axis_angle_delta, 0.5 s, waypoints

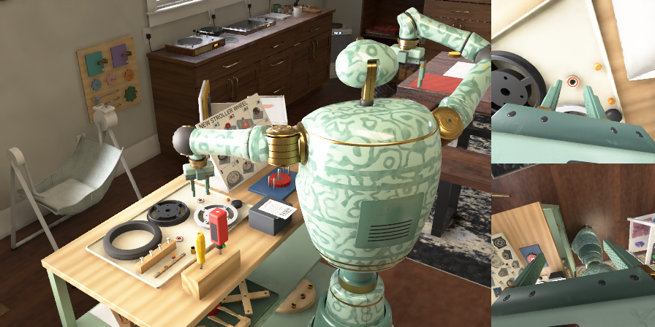R 408 -300 449, 0 0 -100, -74 -67 0, 110. L 484 450 47, 0 1 -100, 8 -100 -1, 42. Base. Camera -1166 571 1050, 87 -16 -47, -20 -98 -3

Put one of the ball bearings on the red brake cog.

right position: 0.0 0.0 0.0
left position: 0.0 0.1 -2.8
